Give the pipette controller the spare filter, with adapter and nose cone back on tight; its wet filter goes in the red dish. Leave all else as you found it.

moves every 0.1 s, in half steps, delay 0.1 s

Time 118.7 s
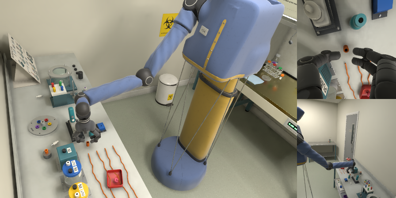C539 R443773472506600502597494521030t500473659i515525660m485526660e520699555

hold
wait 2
R503508499t500501500m500499500
R504522498t500504498i500497499m500497499
R503530499t500502500i500499500m500499500
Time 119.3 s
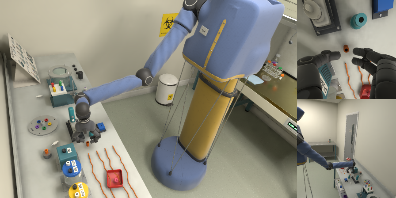C539 R443775472506600502597493521029t500473659i515525660m485525660e518699556

R503532499t500505498i500496499m500496499
R503526499t500498501i500501501m500500501
R503516499t500502499i500498499m500498499
R503504499t500498501i500500501m500501501
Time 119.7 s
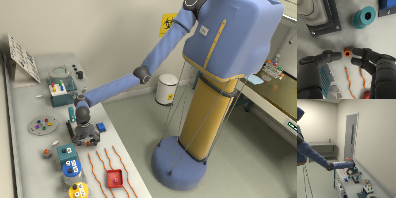C539 R443782471506600502597493521024t500476658i515523659m485523660e515699560

hold
R504496500
hold
hold
